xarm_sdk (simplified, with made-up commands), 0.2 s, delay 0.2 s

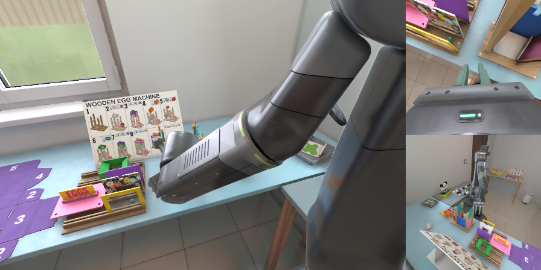R 421 252 867, 42 21 -88, 45 -89 0, 23. Base. Camera 21 242 1303, 81 -22 -54, -29 -96 -3
arm.set_servo_cartesian([420.9, 252.3, 866.8, 179.8, -28.1, 26.8])
arm.set_gripper_position(176)
base.move(0.0, 0.0, 0.0)

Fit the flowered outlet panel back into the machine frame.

arm.set_servo_cartesian([420.3, 292.2, 879.1, 180.0, -20.4, 43.0])
base.move(-0.2, 0.2, 0.0)
